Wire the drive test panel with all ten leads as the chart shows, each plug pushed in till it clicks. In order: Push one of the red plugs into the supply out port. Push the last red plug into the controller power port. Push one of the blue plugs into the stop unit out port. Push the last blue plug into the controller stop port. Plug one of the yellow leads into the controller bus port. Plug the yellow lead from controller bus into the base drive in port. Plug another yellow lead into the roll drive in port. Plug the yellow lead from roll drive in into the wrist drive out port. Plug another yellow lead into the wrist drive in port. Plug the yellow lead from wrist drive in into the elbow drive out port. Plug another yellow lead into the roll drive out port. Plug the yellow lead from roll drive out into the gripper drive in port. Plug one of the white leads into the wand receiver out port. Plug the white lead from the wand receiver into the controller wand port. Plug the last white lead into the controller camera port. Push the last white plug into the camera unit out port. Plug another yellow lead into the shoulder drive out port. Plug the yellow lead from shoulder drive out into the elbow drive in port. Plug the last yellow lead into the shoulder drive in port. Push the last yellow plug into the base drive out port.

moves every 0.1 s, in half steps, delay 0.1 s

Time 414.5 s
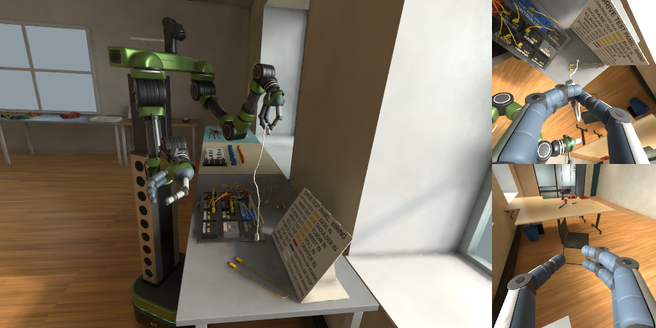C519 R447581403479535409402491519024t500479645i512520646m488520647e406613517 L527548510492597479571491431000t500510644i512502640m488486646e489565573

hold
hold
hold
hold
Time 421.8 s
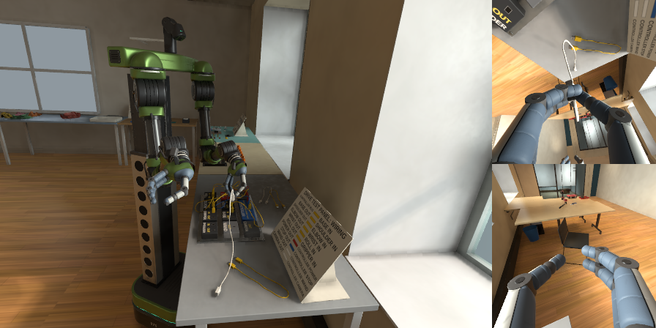C519 R447581403479535409402491519024t500479645i512520646m488520647e406613517 L494623500493577436589475461000t500510644i512502640m488486646e448612615

L503594616492480501500
L504594612492480501500
L503598598492482501500
L503602580494486499500
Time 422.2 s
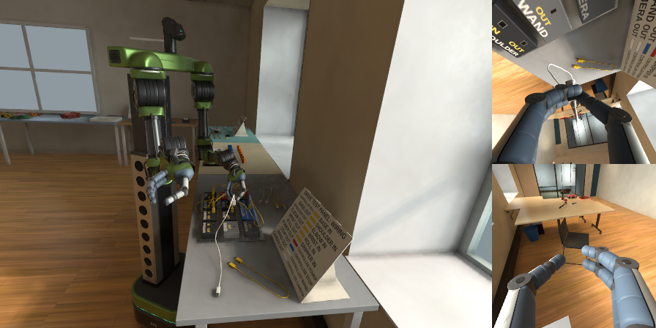C519 R447581403479535409402491519024t500479645i512520646m488520647e407613517 L495638518500574433592474472000t500510644i512502640m488486646e439615634

L500608556496490498500
L498612536
L498606518
L499596510
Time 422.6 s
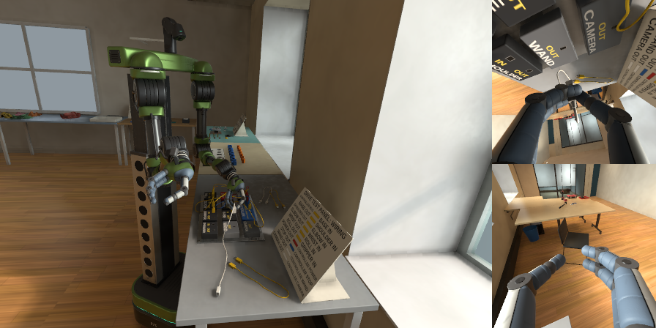C519 R447581403479535409402491519024t500479645i512520646m488520647e407613517 L495655527504572431594473477000t500510644i512502640m488486646e434615644

R498498502 L498574504
L498554504
L498530502
hold
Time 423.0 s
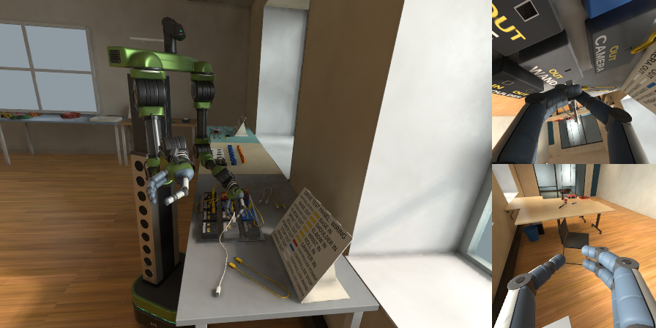C519 R447581403479535409402491519024t500479645i512520646m488520647e407613517 L495667527504572431594473478000t500510644i512502640m488486646e434615644

hold
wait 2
L501504506
L503508510500502500500
L506514513500504500500
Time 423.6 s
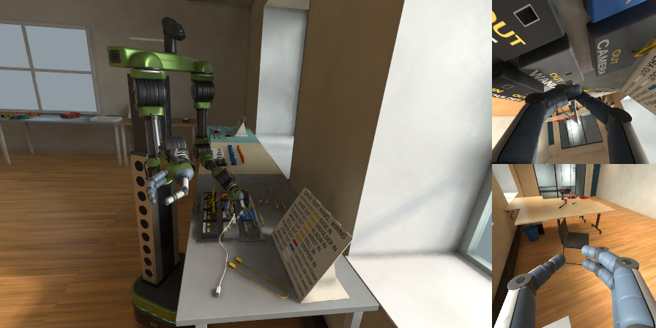C519 R447581403479535409402491519024t500479645i512520646m488520647e407613517 L495668527504572431594473478000t500510644i512502640m488486646e434615643

L506514513
L503512508500504500500
L500510500
L497508494
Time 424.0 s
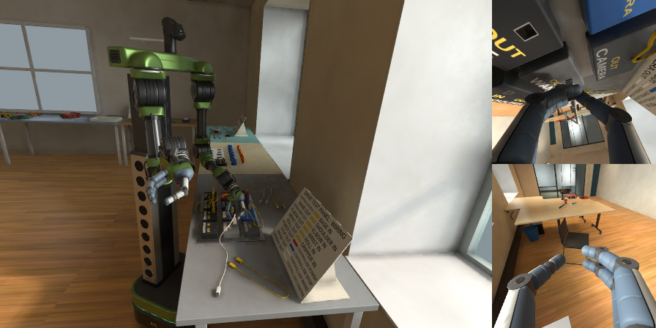C519 R447581403479535409402491519024t500479645i512520646m488520647e407613517 L496670529503572431593473476000t500510644i512502640m488486646e434615643

L497506492
L497504492
L497506492
L498506496
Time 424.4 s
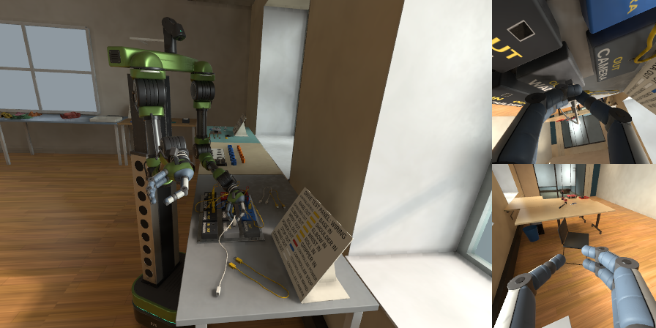C519 R447581403479535409402491519024t500479645i512520646m488520647e407613517 L496671527503572431593473475000t500510644i512502640m488486646e435615642

L498508500
L498508502
hold
hold
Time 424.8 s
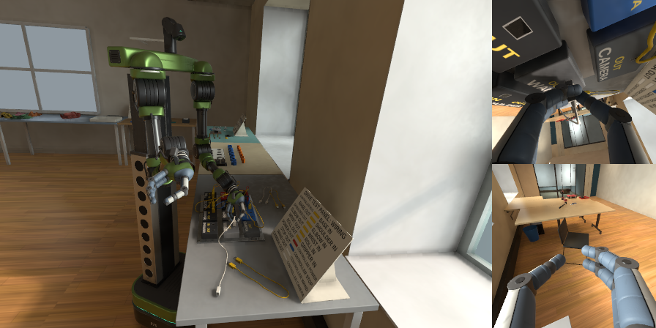C519 R447581403479535409402491519024t500479645i512520646m488520647e407613517 L496672527502572431593473475000t500510644i512502640m488486646e435615642

L498506504
hold
hold
hold
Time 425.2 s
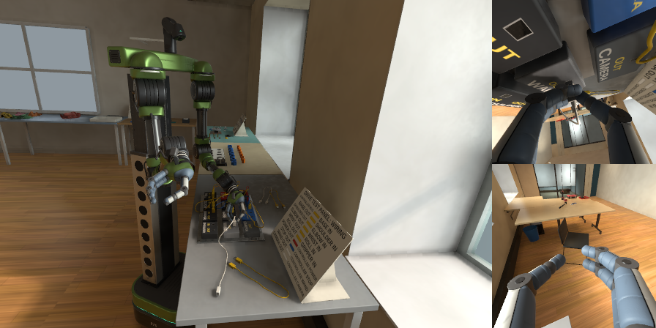C519 R447581403479535408402491519024t500479645i512520646m488520647e407613517 L496672527502572431593473475000t500510644i512503640m488486646e435615642

hold
L500504504
hold
hold
L498506504
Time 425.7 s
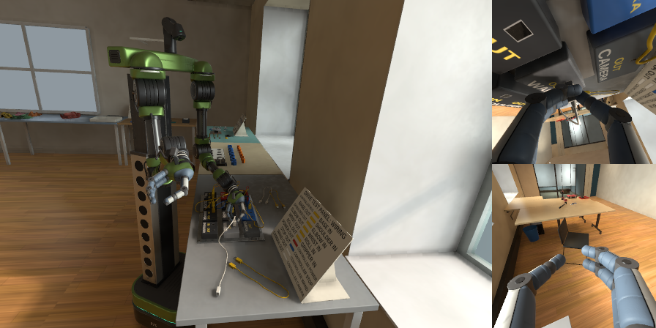C519 R447581403479535409402491519024t500479645i512520646m488520647e407613517 L496672527502572431593473475000t500510644i512503640m488486646e435615642

hold
hold
hold
L500500502
L500492502
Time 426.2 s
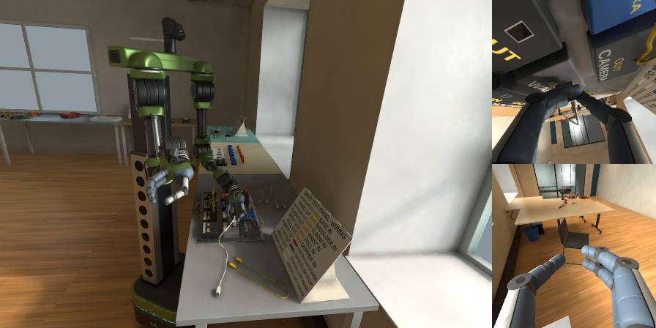C519 R447581403479535408402491519024t500479645i512520646m488520647e407613517 L496672527502572431593473475000t500510644i512503640m488486646e435615642

L500486502
L498480500
L498482502
L498484502
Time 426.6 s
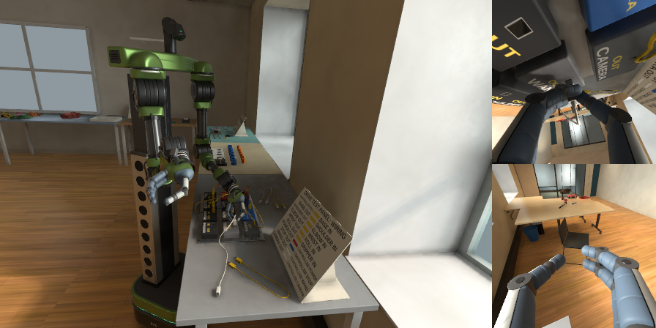C519 R447581403479535409402491519024t500479645i512520646m488520647e407613517 L496670527502573431593473475000t500510644i512503640m488486646e435615642

hold
L498494502
hold
hold
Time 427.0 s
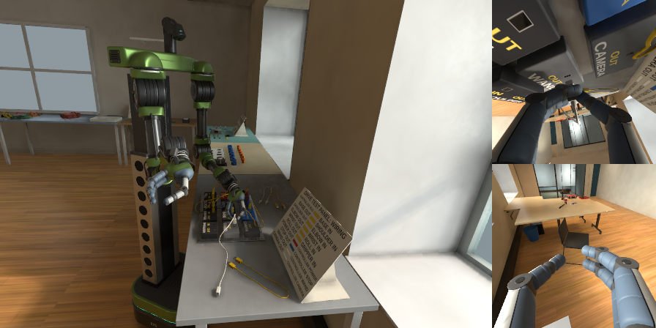C519 R447581403479535409402491519024t500479645i512520646m488520647e407613517 L496669527502573431593473475000t500510644i512503640m488486646e434615643

L499502506498498500500
L497504510498498498500
L498508514498496496500
L497508512
L497508506
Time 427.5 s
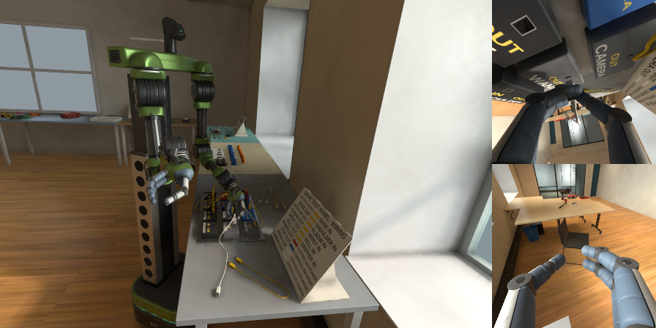C519 R447581403479535409402491519024t500479645i512520646m488520647e407613517 L496669528504572431593473476000t500510644i512503640m488486646e434615644

L498508500500498498500
L497508494
L497506492
L497504490
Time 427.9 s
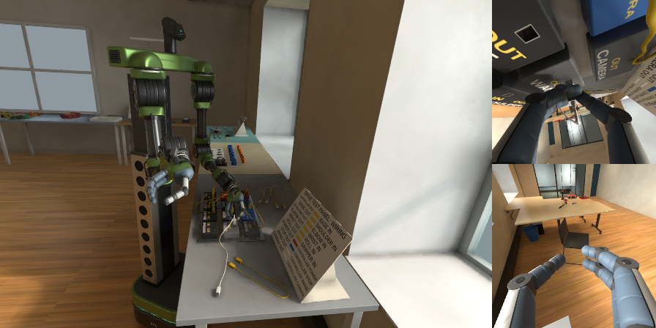C519 R447581403479535409402491519024t500479645i512520646m488520647e407613517 L496671528505572431593471478000t500510644i512503640m488486646e434615644

L497502492
L498504498
hold
L500506504
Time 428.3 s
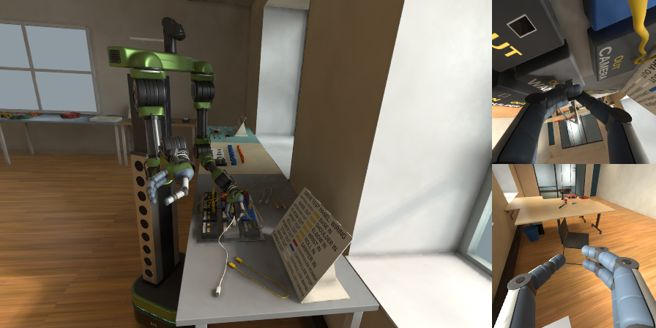C519 R447581403479535409402491519024t500479645i512520646m488520647e407613517 L495671527506572431593471478000t500510644i512503640m488486646e435615643

hold
L500506504
hold
hold
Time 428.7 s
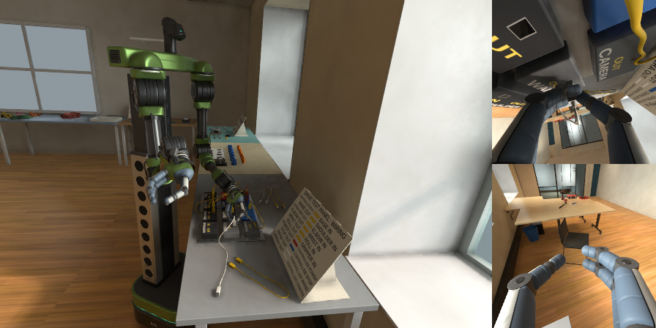C519 R447581403479535409402491519024t500479645i512520646m488520647e407613517 L496672527506572430593471478000t500510644i512503640m488486646e435615643

hold
L498506504
hold
L498508504
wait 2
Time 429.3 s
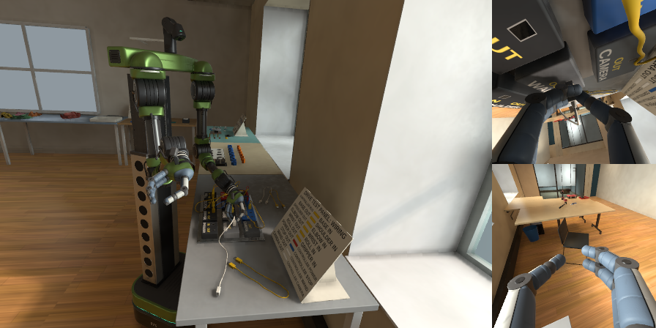C519 R447581403479535409402491519024t500479645i512520646m488520647e407613517 L496672527506571430593471478000t500510644i512503640m488486646e435615643

hold
L498508502
L498514502
L498520502
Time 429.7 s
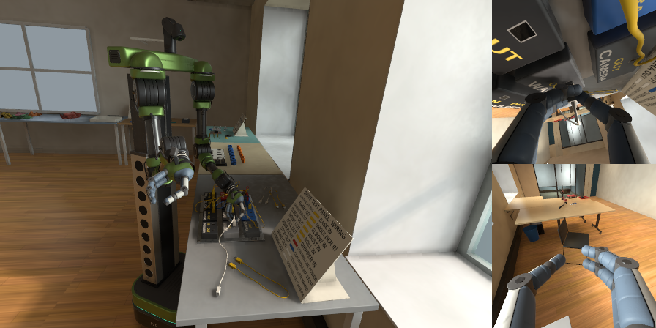C519 R447581403479535409402491519024t500479645i512520646m488520647e407613517 L496672527506571430593471478000t500510644i512503640m488486646e435615643

L500522502
L498524502
L498524502
L500518502
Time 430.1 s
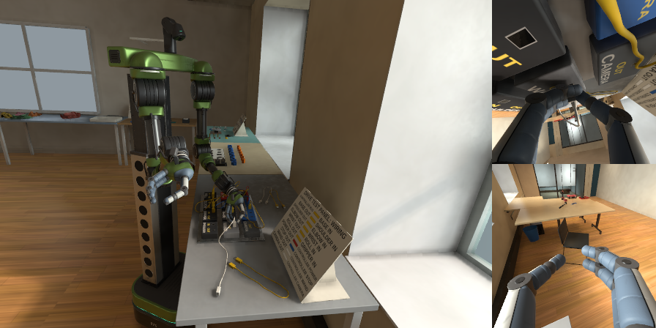C519 R447581403479534408402491519024t500479645i512520646m488520647e407613517 L496674527506571430593471478000t500510644i512503640m488486645e435615642

L498520502
Lt500477487m500523491
L500520502
hold
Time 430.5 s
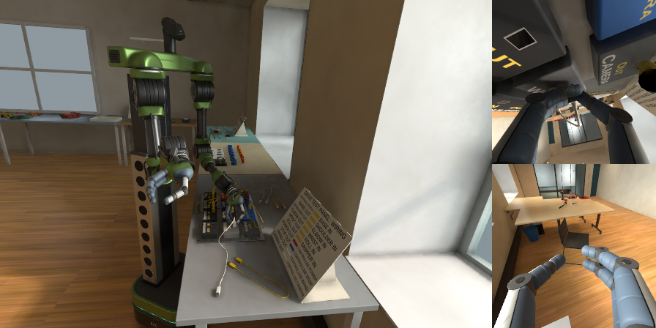C519 R446581403479534408402491519024t500479645i512520646m488520647e407613517 L496674527506571429593471478000t500510643i512503640m488486645e435615642

hold
L498520504
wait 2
L498512502t500483491i500503498m500518493
L498506502t500494497i500501499m500507498
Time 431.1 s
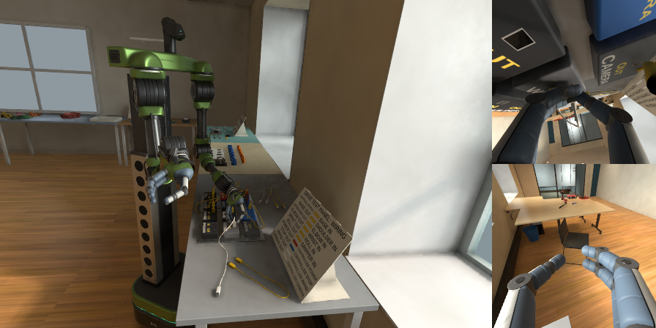C519 R447581403479534408402491519024t500479645i512520646m488520647e407613517 L496674527506570429593471478000t500509643i512503640m488486646e435615642

L498504502t500501500i500499500m500499500
R500500502
R505508506502498500500 L499498506t500501500i500498500m500499500
R509522511504498502500 L499486512t500502500i500497501m500498500
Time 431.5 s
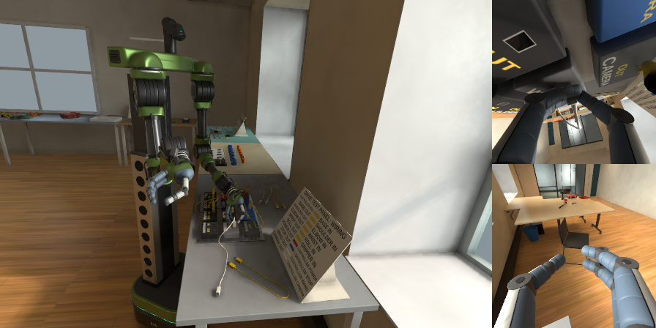C519 R447581403479535409402491519024t500479645i512520646m488520647e407613517 L496675527505572430593471478002t500511643i512502640m488483646e435615642

R519544522506496503500 L496474523t500507501i500487503m500495500
R528568531510492503500 L498464532t500509502i500484505m500494500
R539594540513490505500 L498448536t500507502i500484505m500496500
R549610545517488506500 L500430536500498500500i500489503m500501500
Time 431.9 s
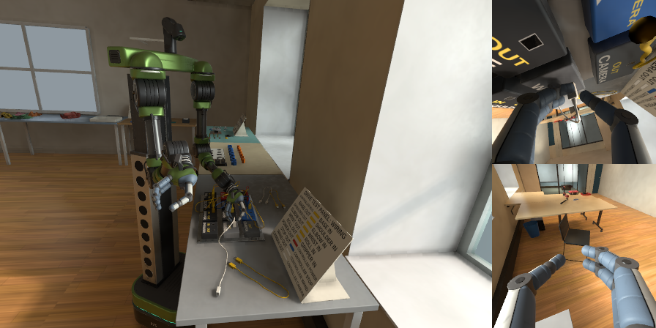C519 R450589406481538409402489516024t500479645i512520646m488520647e406613519 L495671530506572431593471478018t500519645i512490644m488479646e433615644

R554620548519488508500 L501410530498498500500m500502500
R556624548519488508500 L502394522496496502500i500496501
R556628548519488508500 L507390511491492509500
R556628550519486508500 L517392504484486516500
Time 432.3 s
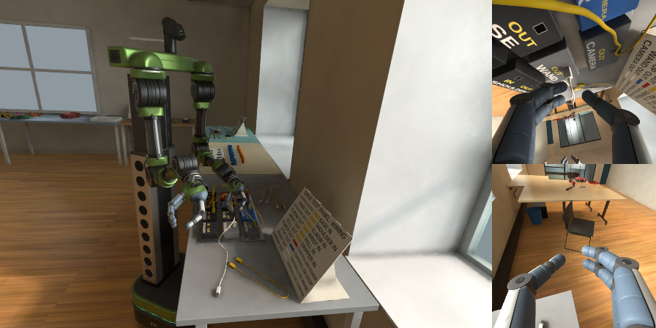C519 R459607413485546412402484509024t500479645i512520646m488520647e403614526 L496657535506571430594471480023t500521645i512481646m488480646e430614649

R556628550519486508500 L532404502475478525500
R556626550519488508500 L548414501467470530500
R556628550519488508500 L561424503462464534500
R556628550519488508500 L571428506458460537500
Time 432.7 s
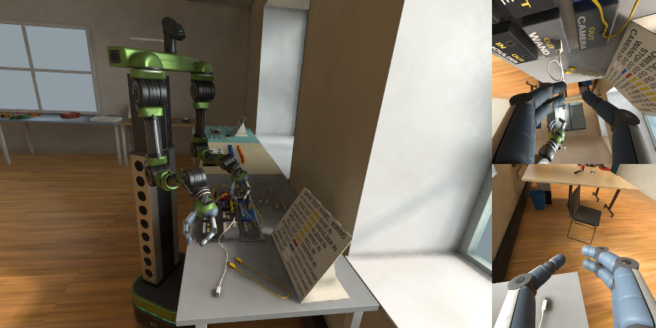C519 R468628420488554417402479500024t500479645i512520646m488520647e401615529 L501642535507562422598482494023t500521645i512481646m488480646e429614649

R556628550519488508500 L578430512454458537500
R556626548519490508500 L580430515452458537500
R556626548519490508500 L583428521452458535500
R551624547519490508500 L586428529449458534500
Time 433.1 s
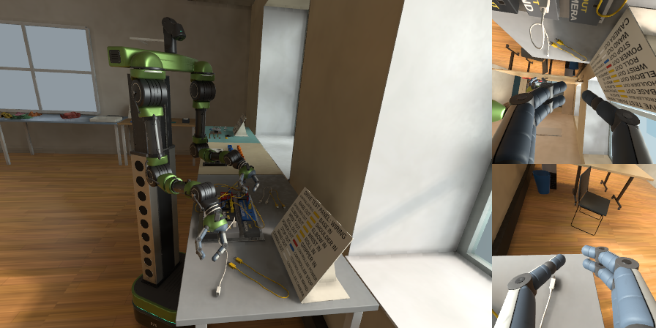C519 R477648428490561422404474492024t500479645i512520646m488520647e402615529 L513631536514543411598504518023t500521645i512480646m488480646e430615646

R545616539515492508500 L588428535449456532500
R534602533513494507500 L589426541449456532500
R522580522 L590426548449458530500
R511556513506496501500 L590426554447458530500
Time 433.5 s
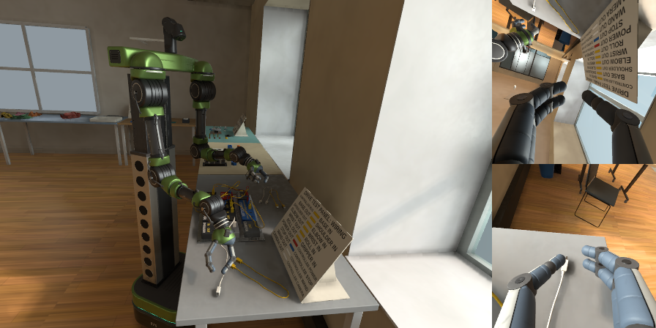C519 R484667434490567426405471486024t500479645i512520646m488520647e406614527 L528619541530522407589529535023t500521645i512480646m488480646e432615643

R505532508 L589428563447458528500
L588430569445458526500
L587430575444458524500
L585432581444458524500
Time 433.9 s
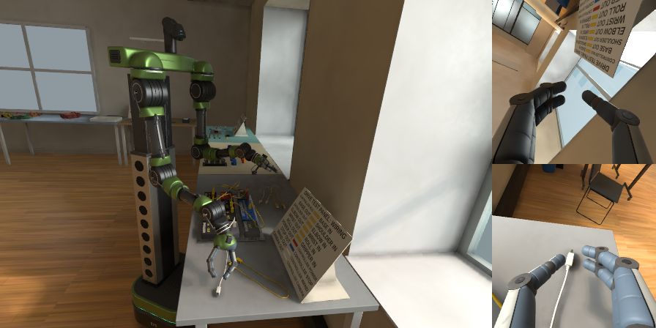C519 R485672435490568428406471485024t500479645i512520646m488520647e407614526 L543607550548502412574553541023t500521645i512480646m488480646e434615641

L584432589444460522500
L583434596444460520500
L578438602444460520500
L574442607442458518500
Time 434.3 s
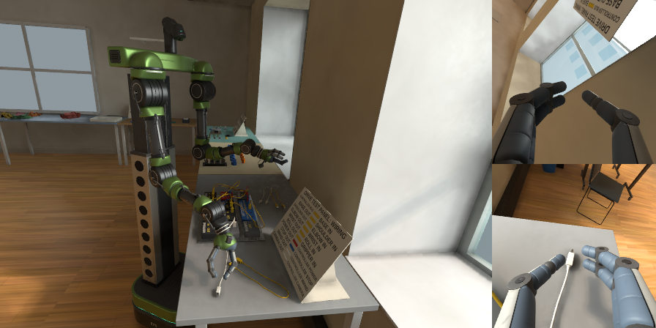C519 R485672435491569428406471484024t500479645i512520646m488520647e407614526 L557597564567484427557573536023t500521645i512480646m488480646e436615639

L569444611441458516500
L565448616441460516500
L559450620441460514500
L556454625441460513500
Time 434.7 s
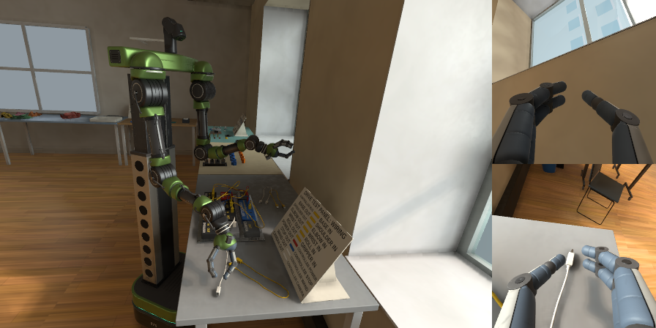C519 R485672435491569428406471484024t500479645i512520646m488520647e407614526 L568588582582472451543588522023t500521645i512480646m488480646e439615637

L550458627441460511500
L544460630441460511500
L537464633439460509500
L531468633439460509500
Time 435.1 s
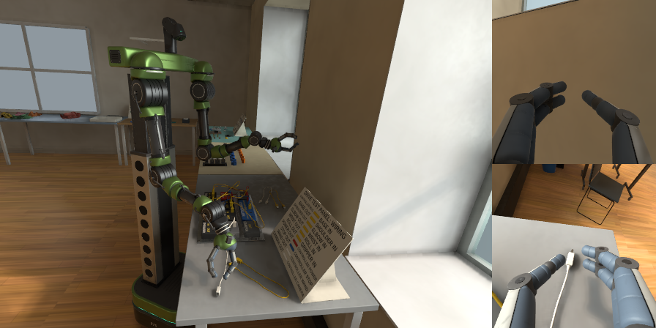C519 R485672435491569428406471484024t500479645i512520646m488520647e407614526 L577581602592466479535594500023t500521645i512480646m488480646e442615637

L525472636438460507500
L521476635440462505500
L515480635440462503500
L509482634440462503500
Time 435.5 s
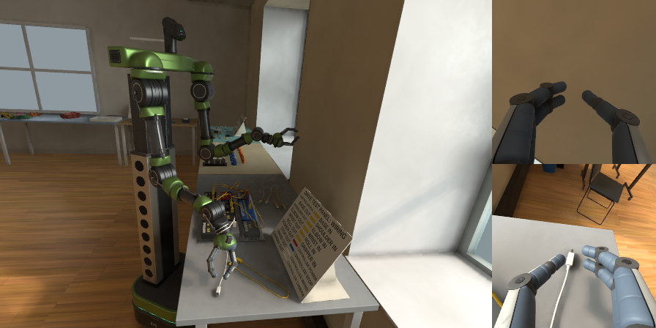C519 R485672435491569428406471484024t500479645i512520646m488520647e407614526 L581577624594468510534591477023t500521645i512480646m488480646e445615636

L502486633440462501500
L496488625444462500500
L494492591458472499500
hold
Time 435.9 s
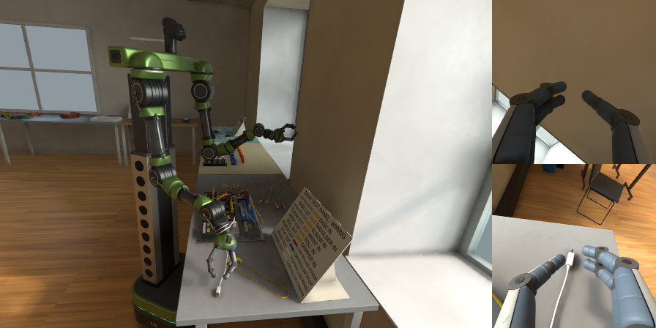C519 R485672435491568428406471484024t500479645i512520646m488520647e407614526 L582575645590476538540581456023t500521645i512480646m488480646e449615637

hold
hold
L498500502
hold
hold
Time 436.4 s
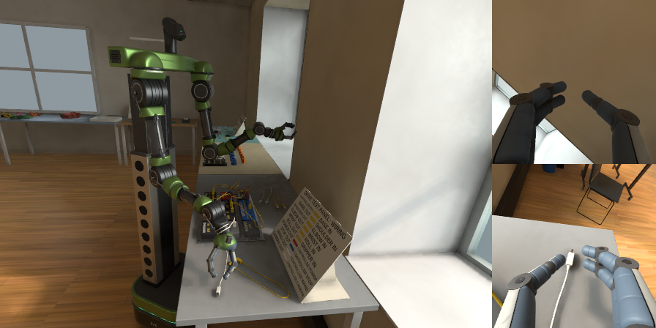C519 R485672435491568428406471484024t500479645i512520646m488520647e407614526 L582575649587479544542577452023t500521645i512480646m488480646e450615637

hold
hold
R498500498
hold
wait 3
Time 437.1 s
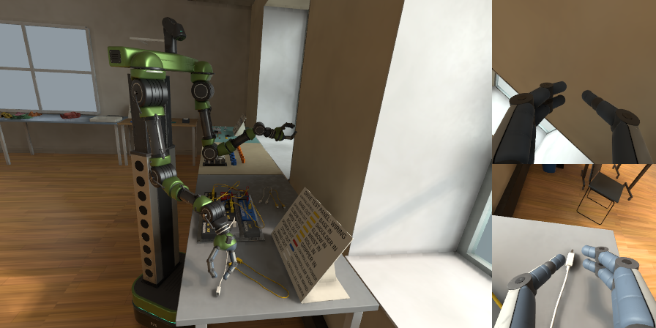C519 R485673435491568428406471484024t500479645i512520646m488520647e407614526 L582575649587479544542577453023t500521645i512480646m488480646e450614637

L492498539482488498500
L488498576464478498500
L483498604447468496500
L478500613443466494500
L474502613441464492500
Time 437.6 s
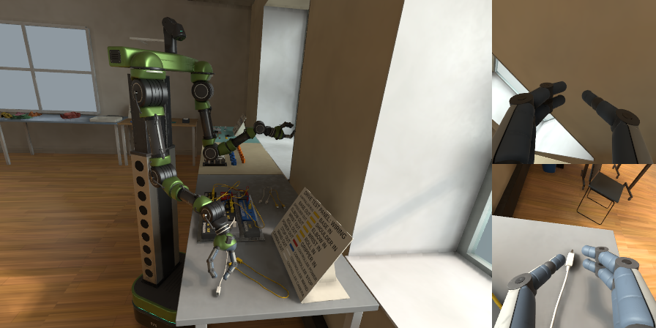C519 R485673435491569428406471484024t500479645i512520646m488520647e407614526 L581575658583485554547570446023t500521645i512480646m488480646e451614638

L470504610441464492500
L465504604441462490500
L463506601440462488500
L460508595440462488500
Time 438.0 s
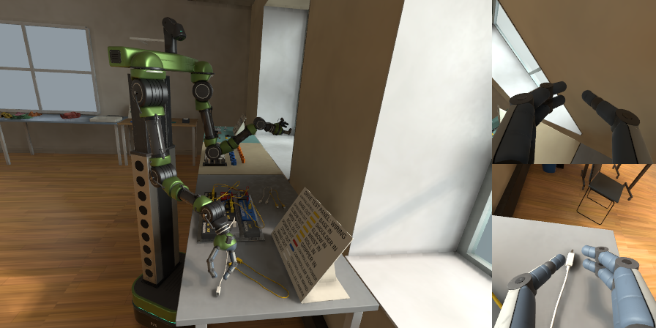C519 R485673435491568428406471484024t500479645i512520646m488520647e407614526 L576576676571503571561548437023t500521645i512480646m488480646e454614640

L459510589442464486500
L460510579446468488500
L465506566454472487500
L471504549465478490500
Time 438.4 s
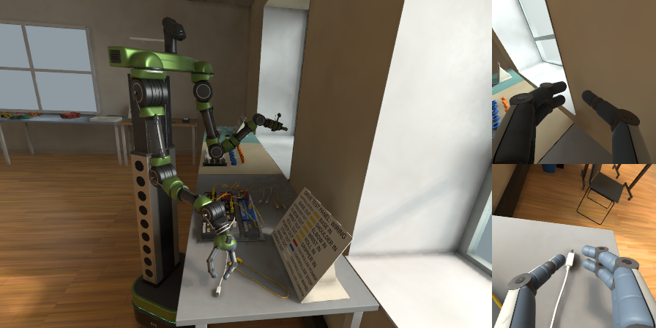C519 R485673435491568428406471484024t500479645i512520646m488520647e407614526 L570578690557522579576524439023t500521645i512480646m488480646e457613642

L478502535475484493500
L486502520485490496500
hold
hold
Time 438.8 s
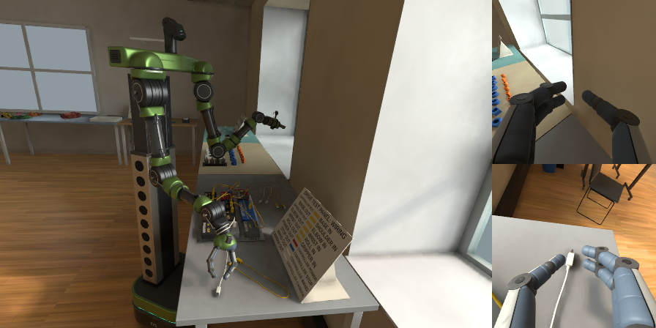C519 R485673435491568428406471484024t500479645i512520646m488520647e407614526 L567579697550533580582510444023t500521645i512480646m488480646e459613644

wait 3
R498498500
L496496498
hold
hold
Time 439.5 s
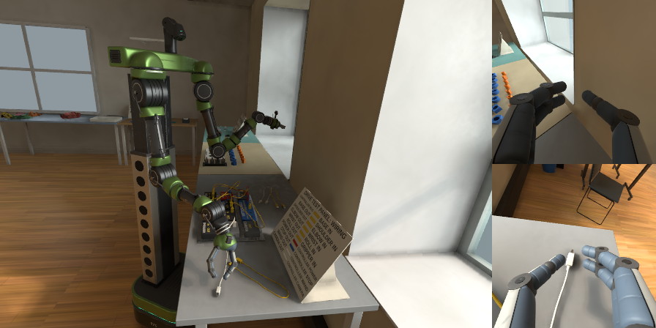C519 R485672435491568428406471484024t500479645i512520646m488520647e407614526 L566579697549534580583509445023t500521645i512480646m488480646e459613644

hold
L498500500
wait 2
R498508498498500500500
R497518494
R497536490496498500500
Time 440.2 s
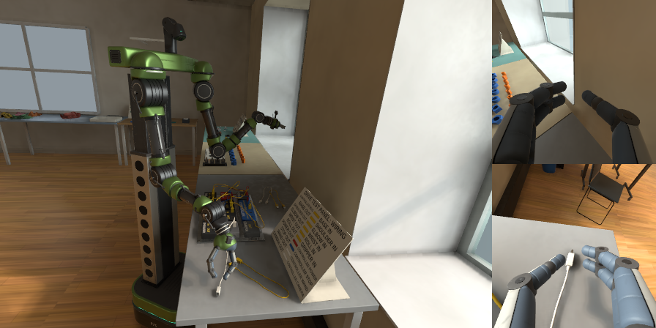C519 R485673435491568427406471485024t500479645i512520646m488520647e407614526 L566579697549534580583509445023t500521645i512480646m488480646e459613644

R497546488496496498500
R497550490
R497546494t500503500i500498500m500497500
R498536496t500504499m500496499
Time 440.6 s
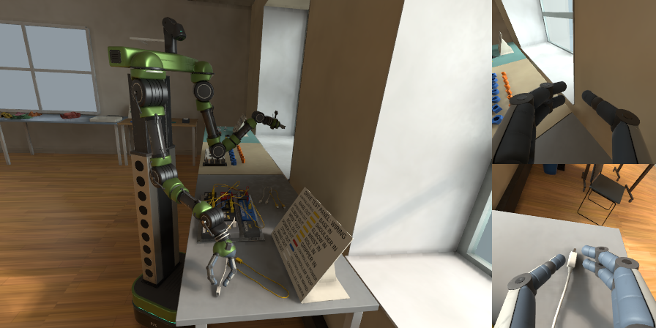C519 R485680433492567426406471484024t500479645i512520646m488520647e409614525 L566579697549534580583510445023t500521645i512480646m488480646e459613644

R496528500t500503500i500498500m500496500
R498516500
R498510500t500506498i500495498m500495498
Rt500501500i500499500m500499500
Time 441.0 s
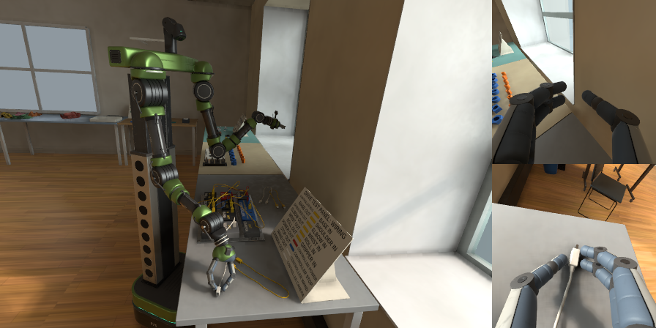C519 R485684433492567426406471484018t500482645i512518646m488516647e410613524 L566579697549534580583509445023t500521645i512480646m488480646e459613644

Rt500506498i500496499m500495498
Rt500499501i500500501m500501501
Rt500501500m500499500
Rt500505499i500496499m500496499
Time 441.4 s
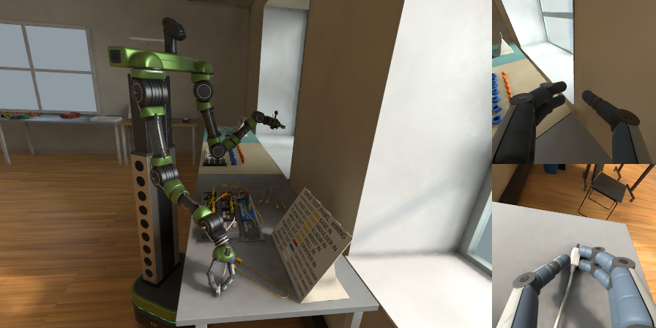C519 R485685433492567426406471484011t500486644i512515646m488514646e410613523 L566579697549534580583509445023t500521645i512480646m488480646e459613644

Rt500511496i500491497m500491497
Rt500512495i500490496m500490496
Ri500492497m500489496
Rt500509496i500495499m500488496
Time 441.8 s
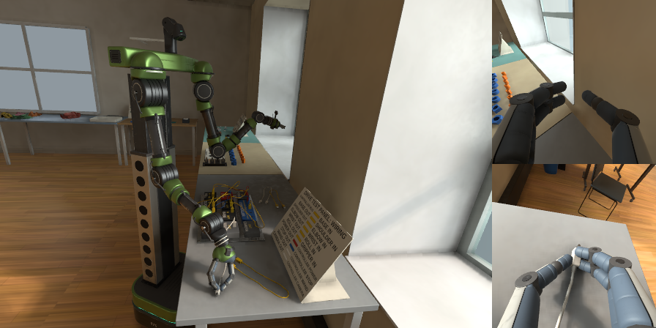C519 R485685433492567426406471484003t500490643i512509644m488513646e410613523 L566579697549534580583509445023t500521645i512480646m488480646e459613644

Rt500504499i500500501m500491497
Ri500501501
Rt500506497i500500501m500490496
Rt500506498i500501501m500491497
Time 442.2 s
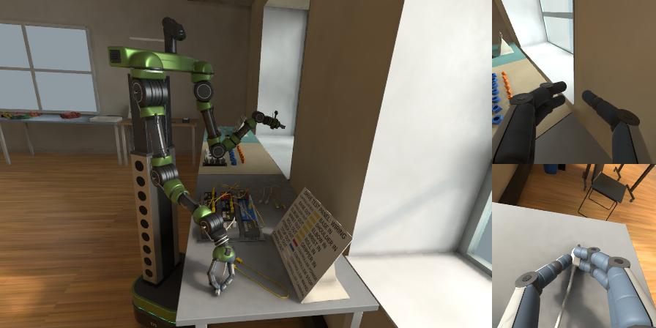C519 R485685433492567426406471484004t500489644i512508644m488512646e410613523 L566579697549534580583509445023t500521645i512480646m488480646e459613644

Rt500507497m500490496
R498500500500500500500t500508497i500499500m500489496
Rt500504498m500494498
R498498500t500499500i500499500m500499500
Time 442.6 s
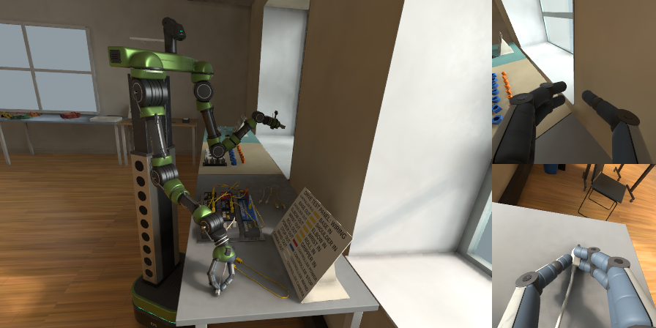C519 R485685433492566426406471484003t500490644i512508644m488512646e410613524 L566579697549534580583509445023t500521645i512480646m488480646e459613644

Rt500498500i500502500m500501500
R498496500t500498500i500503500m500502500
hold
Rt500497501i500501502
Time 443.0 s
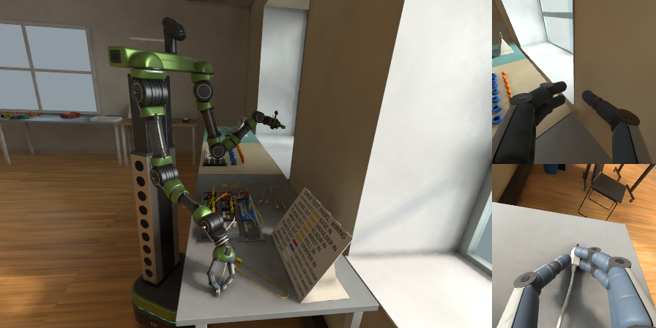C519 R485685433492567426406470484007t500487644i512510644m488514646e410613524 L566579697549534580583510445023t500521645i512480646m488480646e459613644

Rt500496502i500501503
Ri500500502
Ri500497501
Ri500495500
